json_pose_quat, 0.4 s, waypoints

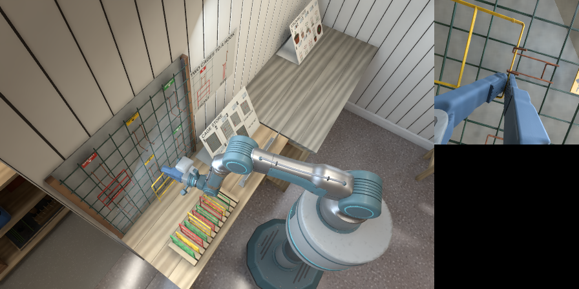R 761 196 242, 97 22 -9, 9 0 100, 2. Base. Camera 254 536 1467, 27 -42 -87, -82 -57 2
{"arm": {"position": [0.761, 0.196, 0.242], "rotation": [0.416, 0.464, 0.572, 0.533], "gripper": 0.002}, "base": [0.000, 0.000, 0.000]}

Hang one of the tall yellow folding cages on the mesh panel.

{"arm": {"position": [0.761, 0.197, 0.243], "gripper": 0.013}}
